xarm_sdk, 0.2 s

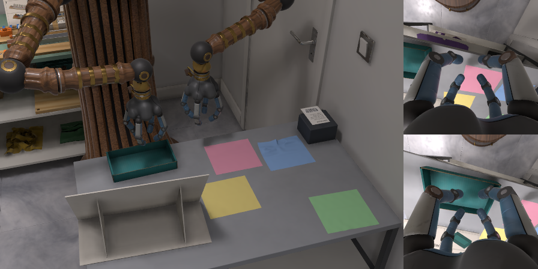R 504 -120 114, -1 0 -100, 71 71 -1, 55, tips 0 -38 179, 37 0 178, 0 37 179, -37 0 178. L 504 119 115, -1 0 -100, -70 71 1, 55, tips 0 37 178, 38 0 179, 0 -37 178, -37 0 179. Base. Camera 1887 -675 1296, -68 39 -62, 50 86 -1
right.set_servo_cartesian([504.0, -120.2, 114.3, -179.6, -0.1, 135.1])
right.set_gripper_position(238)
right.move_thumb(0.0, -37.5, 178.9)
right.move_index(37.0, 0.0, 178.5)
right.move_middle(0.1, 36.7, 178.5)
right.move_ring(-37.1, 0.4, 178.5)
left.set_servo_cartesian([504.4, 119.0, 114.5, 179.7, -0.2, -135.3])
left.set_gripper_position(239)
left.move_thumb(0.0, 37.1, 178.5)
left.move_index(37.7, -0.1, 178.5)
left.move_middle(-0.5, -37.4, 178.4)
left.move_ring(-37.2, -0.2, 178.6)
base.move(0.0, 0.0, 0.0)

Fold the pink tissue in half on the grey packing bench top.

right.set_servo_cartesian([512.5, -88.5, 110.6, -178.7, -0.5, 133.1])
right.set_gripper_position(237)
right.move_thumb(0.0, -36.9, 178.2)
right.move_index(37.1, 0.1, 178.4)
right.move_middle(0.1, 36.8, 178.5)
right.move_ring(-37.2, 0.3, 178.5)
left.set_servo_cartesian([505.3, 120.5, 126.0, 179.6, -0.3, -135.3])
left.set_gripper_position(241)
left.move_thumb(0.0, 37.8, 178.5)
left.move_index(37.6, -0.1, 178.6)
left.move_middle(-0.5, -37.3, 178.5)
left.move_ring(-37.6, -0.5, 178.7)
base.move(0.1, -0.1, 0.0)
